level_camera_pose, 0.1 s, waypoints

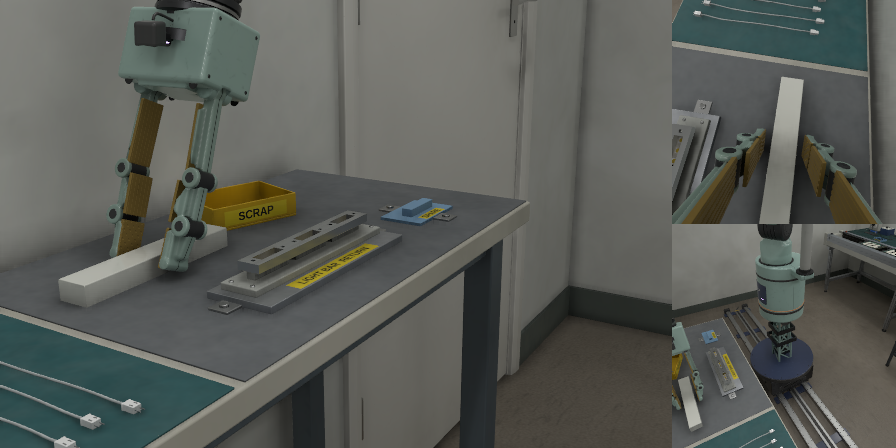R -197 276 850, -20 92 -33, -85 0 53, 56. Camera 1107, 0 29 96, 100 2 0
R451569462480592467415500553056

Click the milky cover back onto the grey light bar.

R451569462480592467415500553030
